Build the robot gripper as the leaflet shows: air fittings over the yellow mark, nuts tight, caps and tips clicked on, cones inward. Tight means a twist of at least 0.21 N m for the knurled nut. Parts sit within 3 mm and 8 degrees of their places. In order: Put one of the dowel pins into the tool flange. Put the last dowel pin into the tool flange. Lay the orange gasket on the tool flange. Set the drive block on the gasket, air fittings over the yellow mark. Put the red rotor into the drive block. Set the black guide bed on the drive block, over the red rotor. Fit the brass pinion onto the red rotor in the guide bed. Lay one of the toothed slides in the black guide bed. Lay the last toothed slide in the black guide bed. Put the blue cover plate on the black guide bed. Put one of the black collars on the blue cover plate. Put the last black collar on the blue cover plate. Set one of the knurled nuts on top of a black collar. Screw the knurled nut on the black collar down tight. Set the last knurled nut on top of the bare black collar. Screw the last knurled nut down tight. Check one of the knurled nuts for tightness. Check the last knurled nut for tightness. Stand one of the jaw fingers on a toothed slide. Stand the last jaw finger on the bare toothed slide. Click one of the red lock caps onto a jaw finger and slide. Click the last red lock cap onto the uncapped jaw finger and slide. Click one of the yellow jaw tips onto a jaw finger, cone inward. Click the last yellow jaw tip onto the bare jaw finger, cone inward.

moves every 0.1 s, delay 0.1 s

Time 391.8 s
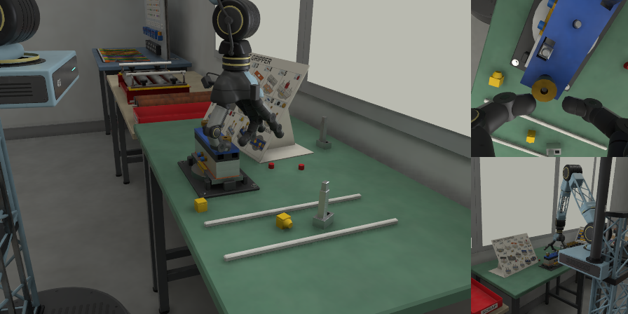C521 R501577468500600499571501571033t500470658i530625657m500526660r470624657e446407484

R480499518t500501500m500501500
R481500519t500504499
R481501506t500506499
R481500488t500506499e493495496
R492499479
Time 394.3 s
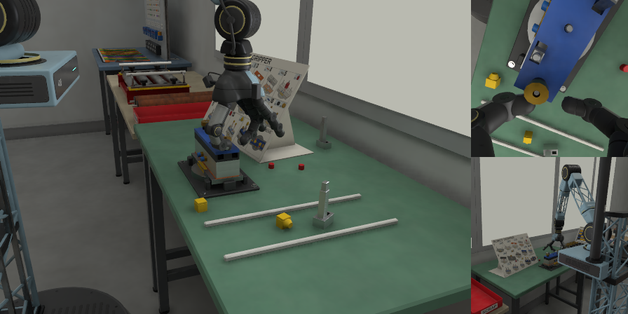C521 R501577469500600499571501571035t500468658i530625656m500526660r470624657e446407484

R482500520t500504499
R488501511
R492500496t500506498
R495500491t500505498
Rt500502499
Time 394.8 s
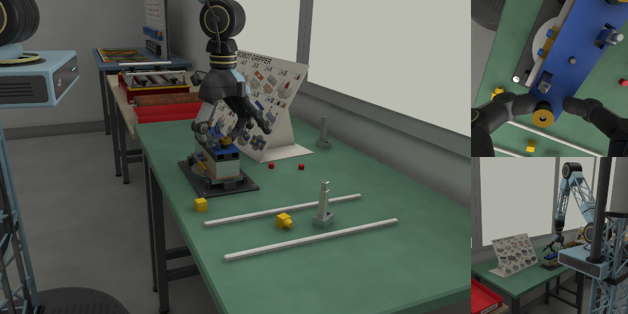C521 R493577472500600500571500571032t500471657i530625656m500527660r470624657e442405485

Rt500500501
Rt500499501
R499499499
R493499495t500499500e497498501
R488499491
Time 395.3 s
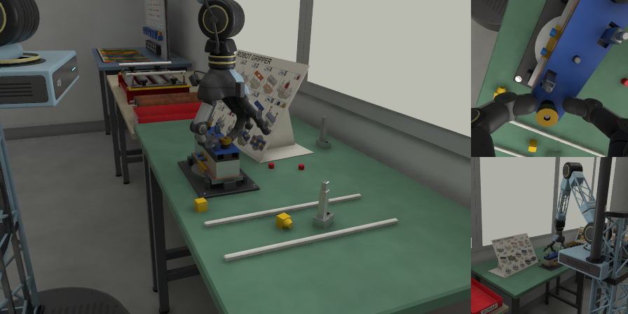C521 R492577471500600500571500571032t500471658i530625656m500527660r470624657e442404485

R496499488
R509499486
R518500481
R519501479m500495499
R521500494m500493498
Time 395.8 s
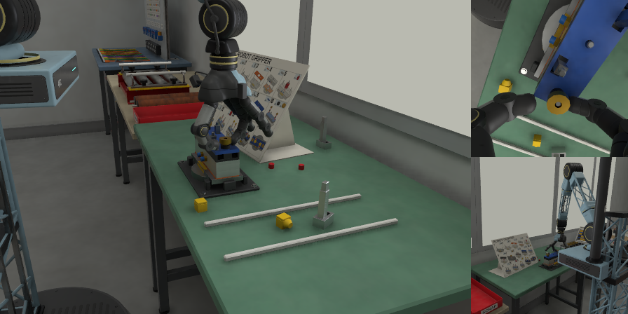C521 R496577464500600500570500571036t500471658i530625656m500530661r470624657e444406482

R521500514
R507500524m500499500
R490500521
R481500518
R481500519t500504499m500501500
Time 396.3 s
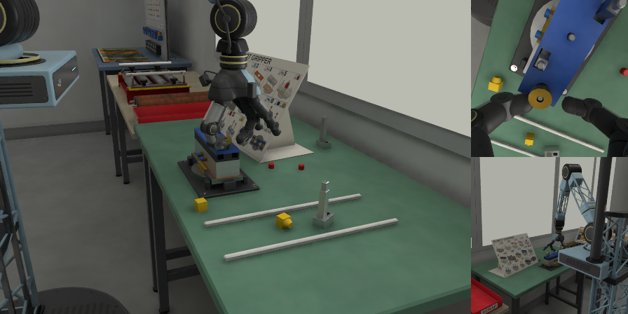C521 R498577470500600500571500571036t500467659i530625657m500526660r470624657e445406485

R481501506t500506498
R481500487t500506498
R492500478t500503499
R507500481t500500501
R518500481t500499501
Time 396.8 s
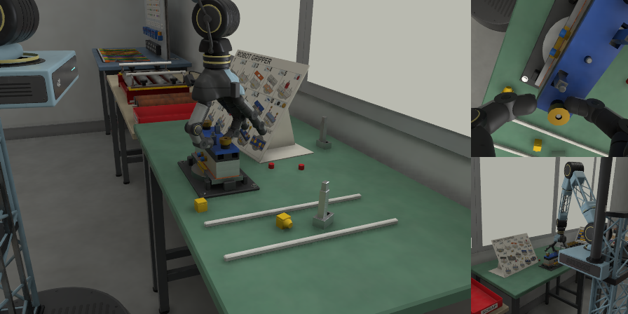C521 R492577468500600500570500571037t500472658i530625656m500532661r470624657e442404483

R519500480t500499500m500494499
R521500494
R521500515m500495499
R507500524m500499499
R489500520m500501500
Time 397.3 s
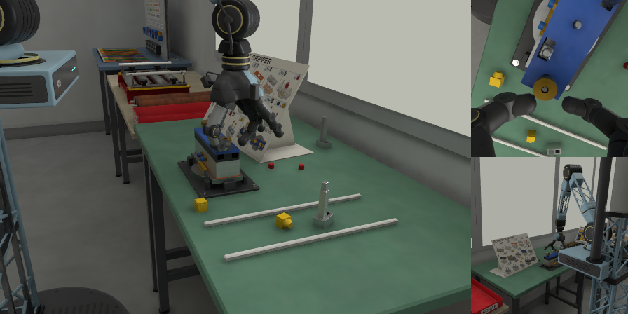C521 R501577468500600500571500571032t500471658i530625656m500526660r470624657e446407482

R480500518
R481500519
R481500506t500505499e492495505
R481500487t500505499
R492500479
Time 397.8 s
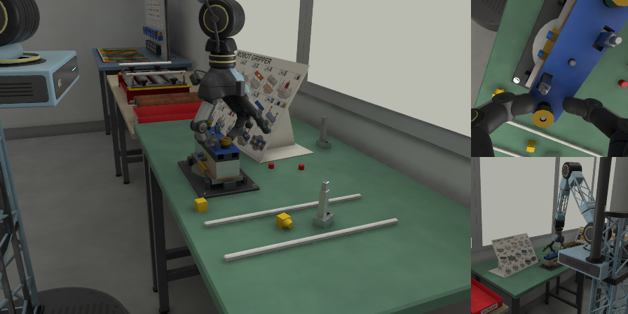C521 R491577471500600499571500571033t500471658i530625656m500527660r470624657e441404486

R507500482t500501500
R518500481t500499500
R519500480m500494498
R521500494m500493498
R521500514
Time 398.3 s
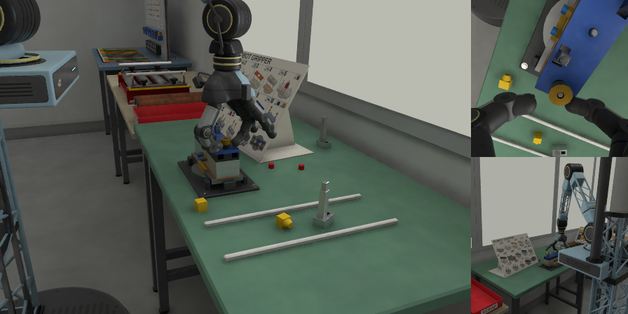C521 R498577463500600500571500571033t500471658i530625656m500527660r470624657e445406482

R507500524m500499500
R490500521m500501500
R480500518
R481500519500500500500t500504499
R481501505
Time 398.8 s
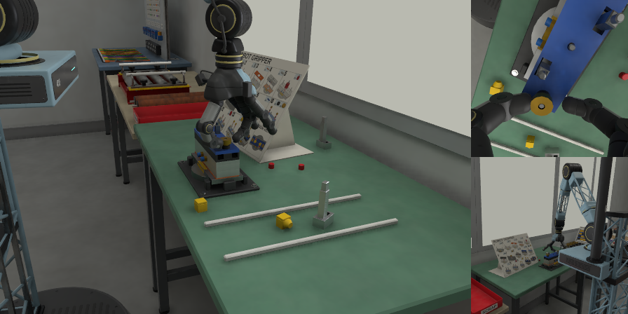C521 R496577472500600500571500571037t500467659i530625656m500527660r470624657e444406486

R481500487t500506498
R492499479t500503499
R507499482t500501500
R517501481t500499501
R519501480m500495499
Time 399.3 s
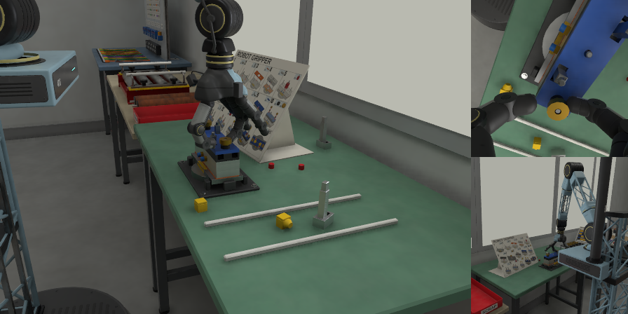C521 R493577468500600500570500571037t500472658i530625656m500532661r470624657e442404483

R521500494t500499500m500493498
R521500514
R508500524m500499500
R490500520e494496515
R480499518
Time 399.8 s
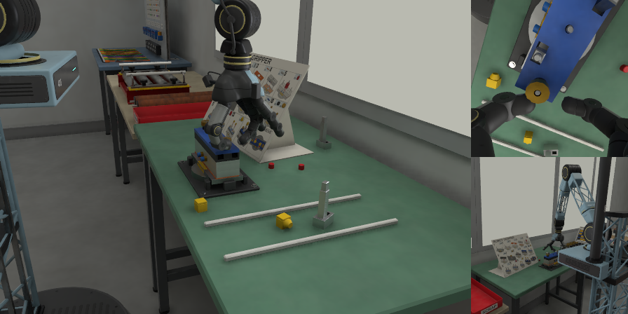C521 R499577469499600500570501571036t500467659i530625656m500526660r470624657e445406485

R481500519t500504499m500501500
R481500505
R481500487t500506498
R492500479t500503499
R507500482t500501500
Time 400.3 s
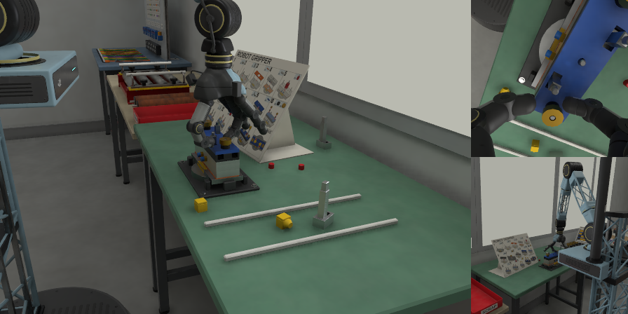C521 R491577469500600500570500571035t500472657i530625657m500530660r470624657e441404484

R517501481t500499500
R519500480m500494499
R521500494t500499500
R521500514m500494498
R507500524m500499500
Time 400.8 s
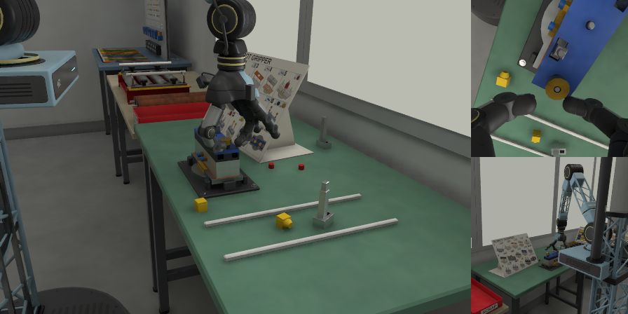C521 R500577466500600500570500571032t500471657i530625656m500526660r470624657e446407483

R490500521m500501500
R481499518
R483500519t500504499
R489501509
R495500493500499500500t500507498
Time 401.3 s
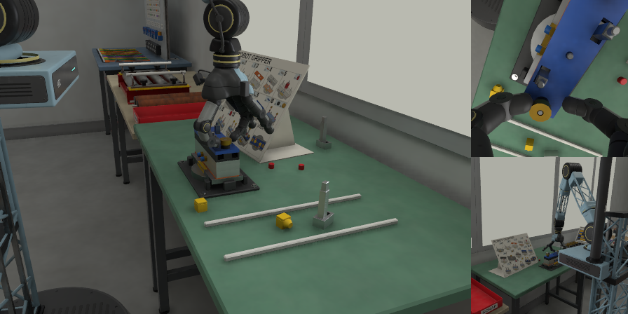C521 R495577474500600500570500571036t500467659i530625656m500527660r470624657e443405486

R501497485500489500500
R505493488500479500500
R504492496500474500500t500501500e495496490
R501493499500474500500t500499500
R500496500500482500500
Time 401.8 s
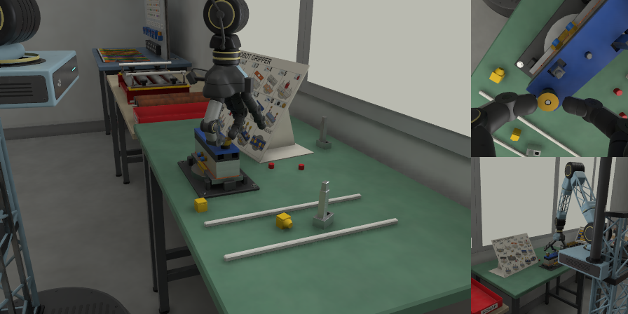C521 R496574470500600500542500591031t500472658i530625656m500527660r470624657e441403481

R500498499500492500500t500498500
R500500500
hold
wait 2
Rt500504500m500497500
Rt500505500m500495500
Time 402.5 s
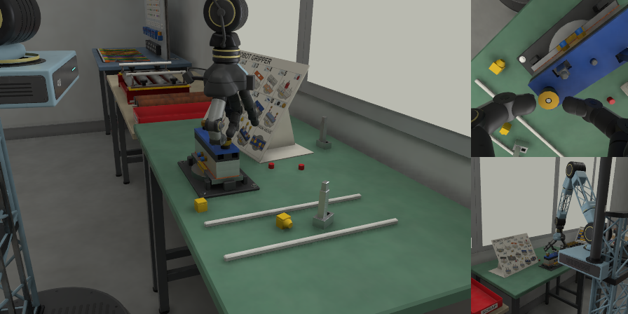C521 R496574469500600500535500594032t500471658i530625656m500526660r470624657e440403480

Rt500505500m500495500
Rm500495500
Rt500503500m500495500
Rt500498500m500495500
Rt500499500m500499500
Rt500503498i500497503m500494497r500497503
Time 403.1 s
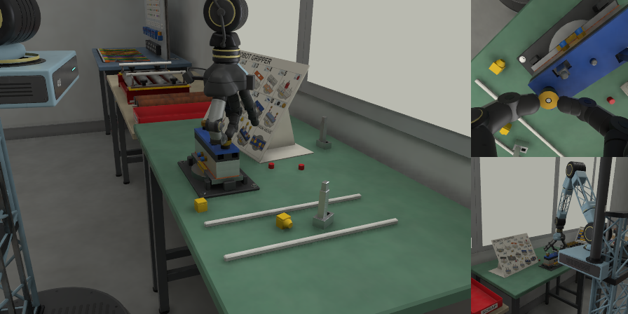C521 R496574469500600500536500593021t500475658i530625656m500520660r470624657e440403480

R500500499500503500500t500502499i500495505m500496498r500496504
R500500500500509500500t500504499i500494505m500494498r500495505
R500501500500513500500i500496503m500493497r500495504
R500501500500514500500i500498502m500493497r500498502
R500501500500514500500t500505498i500496503m500492497r500499501
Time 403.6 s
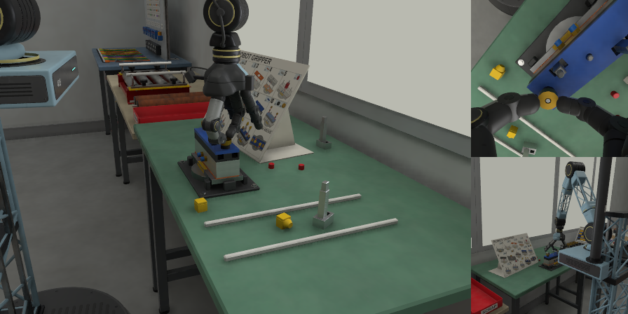C521 R496574469500600500548500588020t500476658i530619662m500519660r470618662e440403481

R500500500500514500500t500506497m500491496r500498502
R500500499500514500500i500497502m500491496r500499501
R500501499500513500500t500507497i500497502m500490496r500499501
R500501499500513500500i500496502m500489495
R500501499500514500500
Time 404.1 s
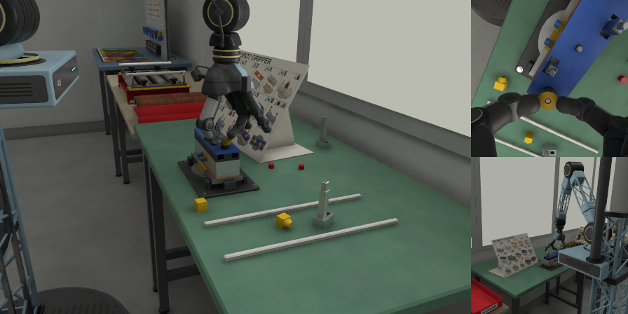C521 R496574469500600500569500572019t500476658i530613666m500518660r470618663e441403484

R500501500500514500500t500508496i500497502m500488494r500498501
R500501500500514500500
R500501500500514500500t500509496i500497502m500486494r500499501
R500501500500515500500t500509495i500497502m500486493r500495504
R500501500500513500500
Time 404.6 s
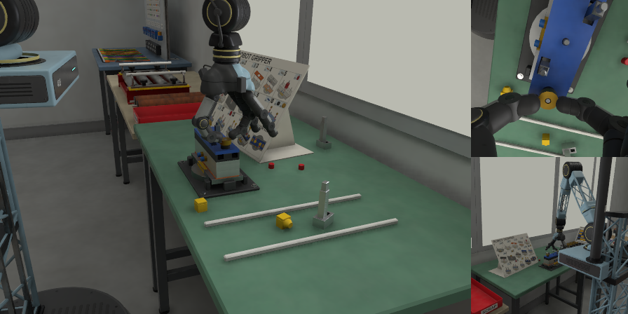C521 R496574469500600500584500555019t500476658i530609668m500518660r470616664e441404487

R500501500500509500500t500510495i500497502m500484492r500499501
R500501500500506500500
R500501500500505500500t500511494i500497502m500483491r500501499
R500501500500505500500
R500501500500505500500t500512493i500497501m500481490
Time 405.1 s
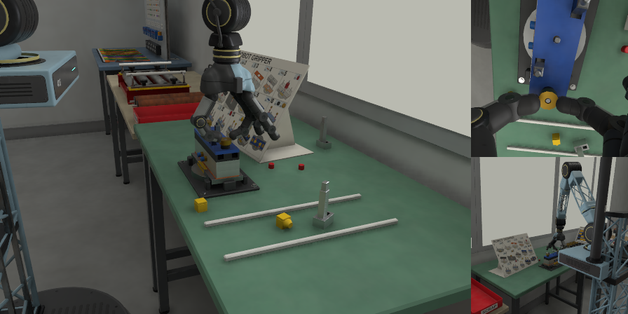C521 R496574469500600500590500543019t500476658i530605671m500518660r470613667e441404488

R500501500500505500500t500513493i500497501r500497502
R500501500500505500500i500498501m500480489r500495503
R500501500500506500500t500514493i500498501r500495503
R500501500500506500500t500514492i500498502m500479488r500495503
R500501500500506500500i500497502m500478488r500495503
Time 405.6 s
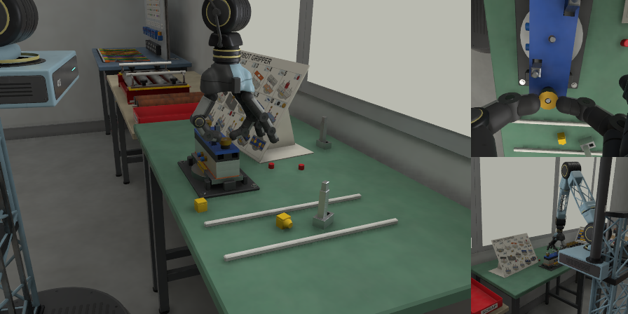C521 R496574469500600500594500535019t500476658i530601673m500518660r470607670e441404490

R500500500500500500500t500515492m500477487r500494503
hold
Rt500516491i500497501m500476486r500495502
Ri500497501r500495502
Ri500497501m500475485r500495502
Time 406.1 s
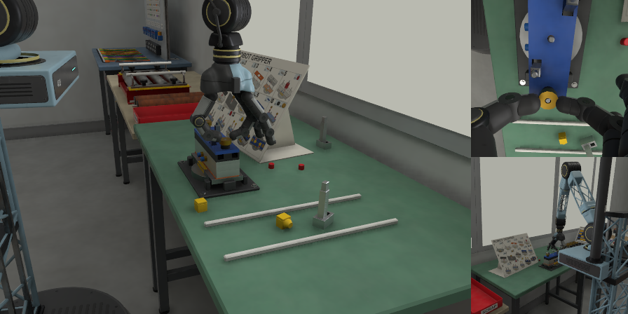C521 R496574469500600500594500535019t500476658i530597675m500518660r470599674e441404490

Rt500515492m500478487
Rt500507497i500500501m500489495r500500501
R500501500t500499500i500501500m500499500r500503499
Rm500501500
Rt500499500r500501499
Rt500498500m500502500
R500500500t500497500m500503500
R500498500t500494500i500505497m500508500r500505497
R500495500t500497500i500516491m500506500r500514492
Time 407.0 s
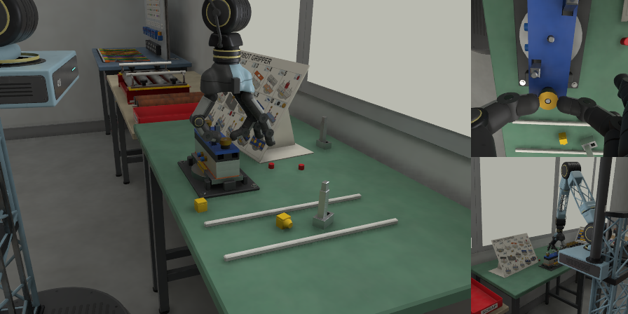C521 R496574469500600500594500535024t500474658i530597675m500521660r470599674e441404490

R499489503500498500500t500499500i500517490r500516490
R497483507500495500500i500516489r500515490
R493482518500488500500i500513490r500512492
R488487530500480500500i500510492r500509494
R484494541500473500500r500506495
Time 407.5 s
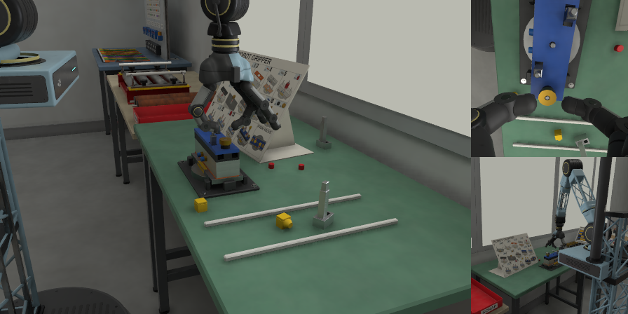C521 R494567474500600500589500546031t500472658i530620661m500526660r470621660e433399491

R482498546500470500500i500503497
R481499548500469501500r500502498
R481500548500468501500
R483505542500472500500
R487511533501478500500
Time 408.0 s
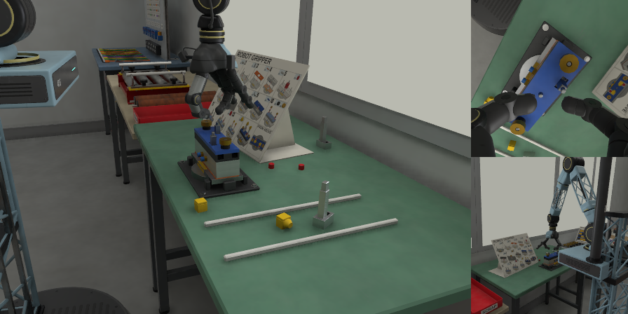C521 R485566496500600499555501583031t500472658i530624657m500526660r470622659e427396496

R492516520501487500500r500503497
R497518509501494501500
R499514503
R500507500
Rr500504496
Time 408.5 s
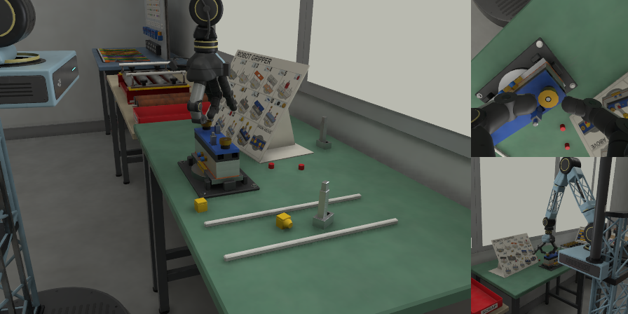C521 R482574506500600500535500594031t500472658i530624657m500526660r470622659e433400499

hold
hold
Rt500503500m500497500r500503498
R500500500t500505500m500495500
Rm500495500
Rt500504500m500495500
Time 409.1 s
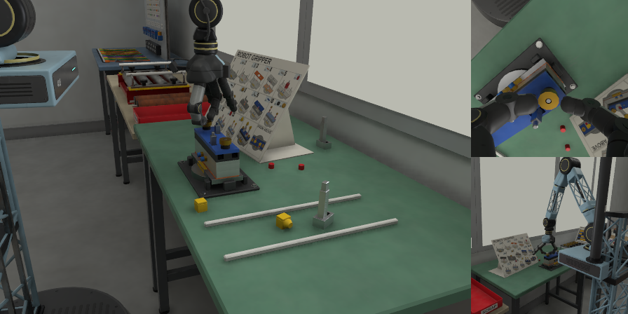C521 R482574506500600500536500593025t500475658i530624657m500523660r470624658e433400499

Rt500499500m500495500
Rt500499499m500499499
R500501500t500503498i500498502m500494497r500497503
Rt500502498i500497503m500496497r500495505
R500500499500502499500t500503499i500497503m500495498r500494505
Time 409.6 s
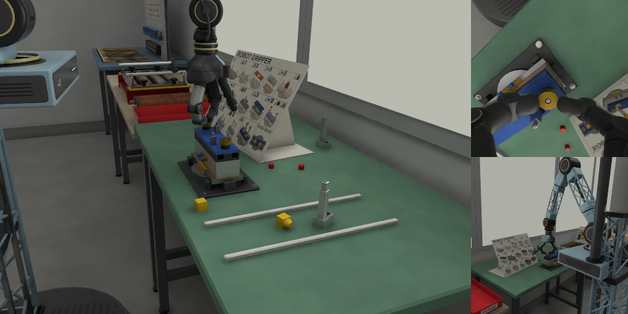C521 R482574506500600500536500593021t500475658i530623658m500520660r470623659e433400499

R500500499500507499500t500504499i500495504m500494498r500497502
R501500499500512499500i500494505m500493497r500499501
R501501500500514500500t500505498i500494505m500492497
R500501500499514500500i500495504m500491497r500503498e498501511
R500500500500513500500t500506497i500496503m500490496
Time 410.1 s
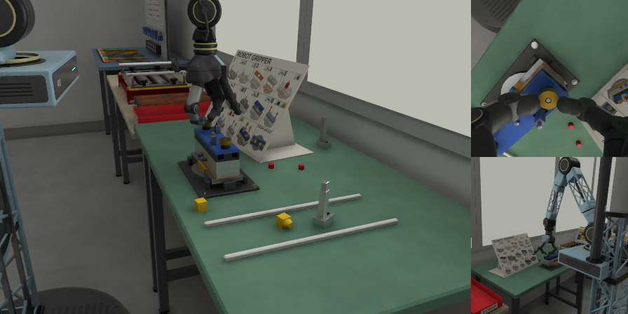C521 R482574506501600500553500585020t500476658i530615665m500519660r470618663e432400502

R500500500500513500500i500497502r500499500
R500500499500514500500t500507497i500497502m500490495r500499501
R500501500500514500500t500507497i500497502m500488495r500497502
R500501500500514500500t500508496i500497502m500487494r500495503
R500501500500514500500i500497502r500497502
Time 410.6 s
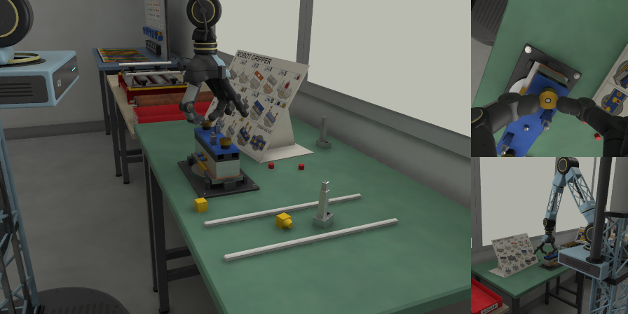C521 R482574506501600500570500571020t500476658i530611667m500519660r470616665e431400504

R500501500500514500500t500509495m500486493r500495503
R500501500500513500500i500497502m500485493r500494504
R500501500500510500500
R500501500500507500500t500511495i500497502m500484492r500496503
R500501500500506500500e499501507
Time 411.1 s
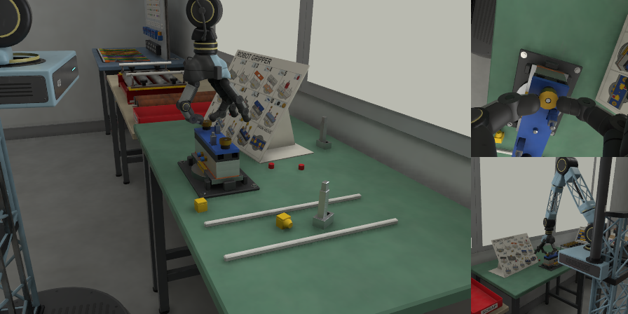C521 R482574506501600500584500555020t500476658i530607670m500519660r470608670e431400506

R500501500500505500500t500512494i500497501m500482491r500497502
R500501500500505500500
R500500500500499500500i500498501m500481490
Rt500513493i500498501m500480489
Ri500497502m500479489r500498501
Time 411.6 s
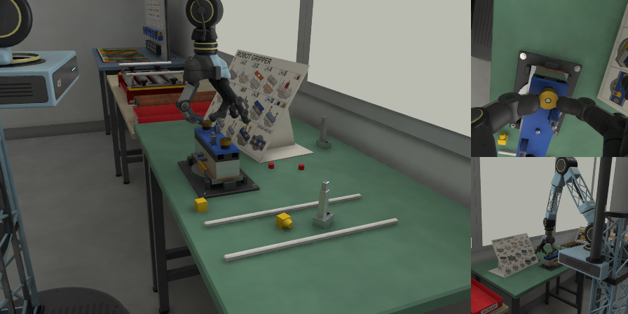C521 R482574506501600500585500553020t500476658i530604672m500519660r470605672e430400508

hold
Rt500514492i500497502m500478487r500497501
Rt500508496i500499500m500488494r500499500
R500501500t500500499i500501499m500499500r500502499
Rt500499500m500501500
Rt500499500i500502499
Rt500498500m500502500
R500500500m500502500
R500498500t500495500i500502499m500506500r500501500
R500496500t500497500i500511493r500510493
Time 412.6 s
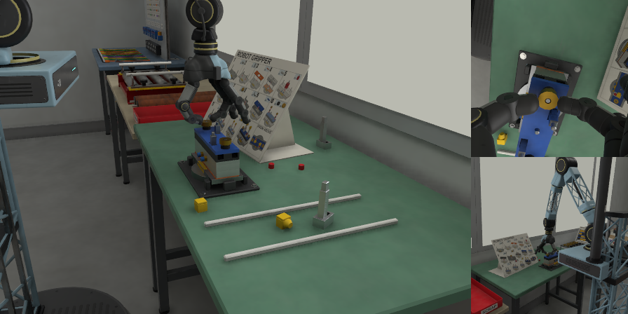C521 R482574506501600500585500553024t500474658i530603672m500521660r470605671e431401508

R501491496500498500500i500514491r500514490
R503484491500495500500i500514491r500513490
R507478481500490500500i500510493r500510492
R511476471500486500500t500501500i500508494r500507495
R514480462500482501500t500501500
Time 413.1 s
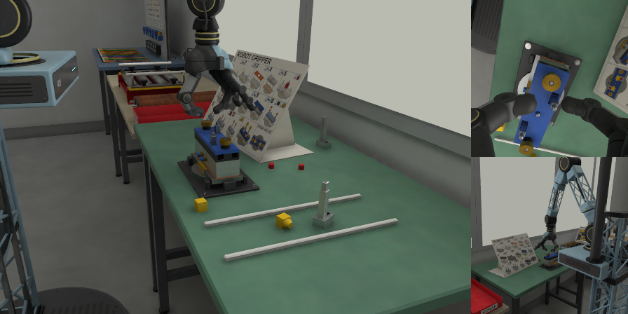C521 R485565499501600500577499564031t500471658i530621660m500525660r470622659e425396501

R516487458500479501500i500503497r500502498
R517497457500478501500r500501499
R516508457500479500500i500501499
R515517461500480500500
R513523466500483500500
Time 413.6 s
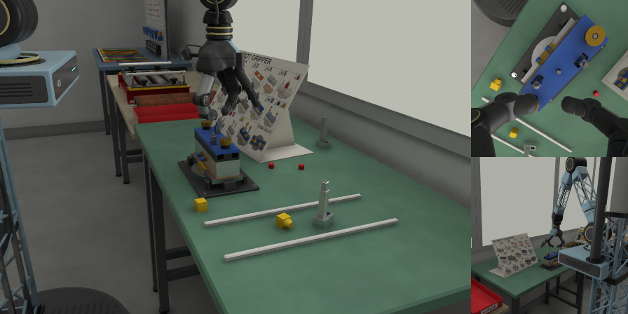C521 R492564479500600500551500586030t500472658i530625657m500525660r470625657e429396489

R510523475500487500500
R506519485500493500500
R503513493499497499500
R501507498
hold
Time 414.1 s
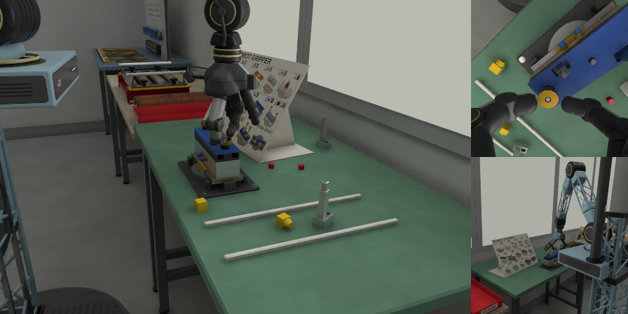C521 R496574469500600500536500593030t500472658i530625657m500525660r470625657e441403480

hold
R499500500
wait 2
Rt500503500m500496500
Rt500505500m500495500
Rm500495500
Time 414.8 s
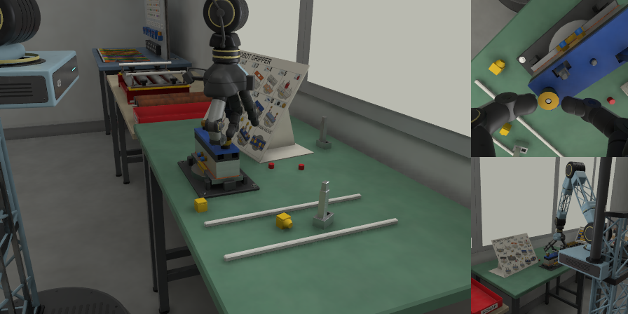C521 R495574469500600500536500593027t500473658i530625657m500524660r470625657e440403481

Rt500504500m500495500
Rt500499500m500495500
Rm500499500
Rt500502498i500497502m500495497r500497502
Ri500496504r500495504
R500500500500503500500t500503499i500495504m500495498r500495504
